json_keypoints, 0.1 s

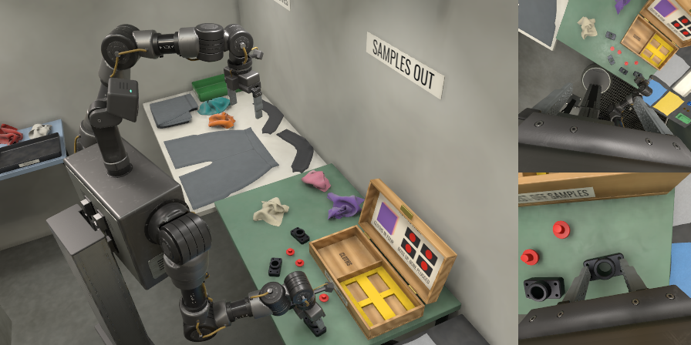R 384 -375 44, 26 -5 -97, -15 -99 1, 54. L 456 -37 680, 0 0 -100, 0 -100 0, 110. Base. Camera -250 -1035 1376, 47 64 -61, 76 -64 -9
{"right": {"points": [353.7, -369.0, 159.6, 390.0, -337.8, 43.5, 378.7, -411.2, 43.9]}, "left": {"points": [455.8, -37.6, 800.4, 455.8, -102.5, 680.4, 455.7, 27.5, 680.4]}, "base": [0.0, 0.0, 0.000]}

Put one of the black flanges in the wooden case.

{"right": {"points": [353.8, -369.2, 153.4, 390.2, -337.9, 37.3, 378.8, -411.4, 37.7]}, "left": {"points": [455.8, -37.4, 800.4, 455.9, -102.4, 680.3, 455.8, 27.6, 680.4]}}
